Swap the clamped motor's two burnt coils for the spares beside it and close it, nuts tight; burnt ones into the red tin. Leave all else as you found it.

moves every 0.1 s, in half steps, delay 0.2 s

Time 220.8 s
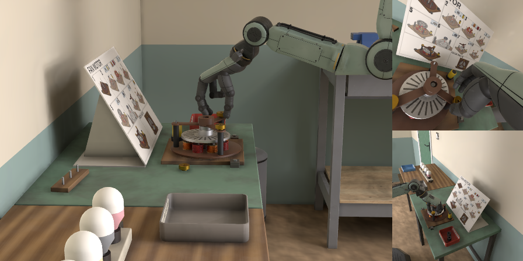C514 R514603703500600500416500554037t517526649i531582650m508582650r486548579e622561664

R537502574
R493502561m499494498
R456500514i498495499m500499500
R439500454i499499500
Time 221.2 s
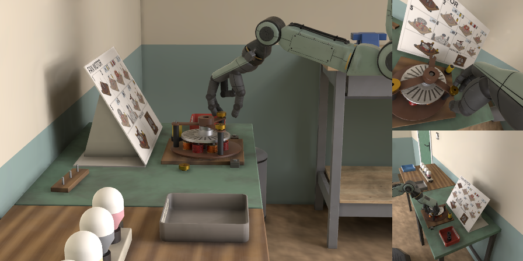C514 R523603708500600500416500554036t520530649i532586651m508583650r486548579e629561662

R464500428
R509498439t507507500
R548500487
R562500548t500501500
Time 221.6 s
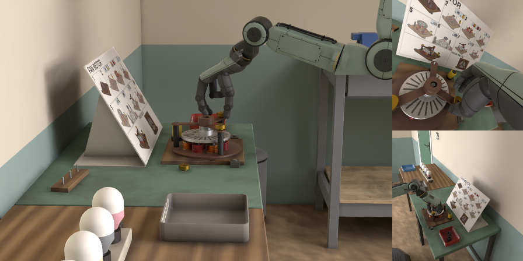C514 R514603703500600500416500554037t518526649i530582650m508583650r486548579e622561664

R537500574
R490504559m499494498
R454502514i499495499
R441500454i500499500m500500499
